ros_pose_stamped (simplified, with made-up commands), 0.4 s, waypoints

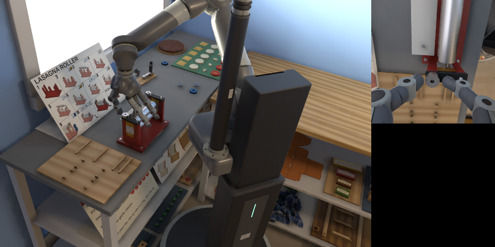R 284 388 1030, 1 1 -100, -75 -66 -2, 31, tips 0 -28 176, 30 125 157, 0 26 178, -30 124 157. Base. Camera -822 657 1870, 71 -35 -62, -38 -92 8
pose: {position: {x: 0.2838, y: 0.3884, z: 1.0299}, orientation: {x: -0.910, y: 0.414, z: -0.004, w: 0.008}}
gripper: {position: 0.0306}
thumb: {thumb_x: 0.0000, thumb_y: -0.0281, thumb_z: 0.1760}
index: {index_x: 0.0303, index_y: 0.1245, index_z: 0.1568}
middle: {middle_x: 0.0000, middle_y: 0.0258, middle_z: 0.1781}
ring: {ring_x: -0.0303, ring_y: 0.1243, ring_z: 0.1573}
base: {forward: 0.0000, left: 0.0000, turn_left: 0.000}

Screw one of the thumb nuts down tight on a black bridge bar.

pose: {position: {x: 0.2839, y: 0.3885, z: 1.0280}, orientation: {x: -0.945, y: 0.327, z: -0.003, w: 0.009}}
gripper: {position: 0.0308}
thumb: {thumb_x: 0.0000, thumb_y: -0.0285, thumb_z: 0.1759}
index: {index_x: 0.0303, index_y: 0.1241, index_z: 0.1572}
middle: {middle_x: 0.0000, middle_y: 0.0256, middle_z: 0.1781}
ring: {ring_x: -0.0303, ring_y: 0.1240, ring_z: 0.1575}
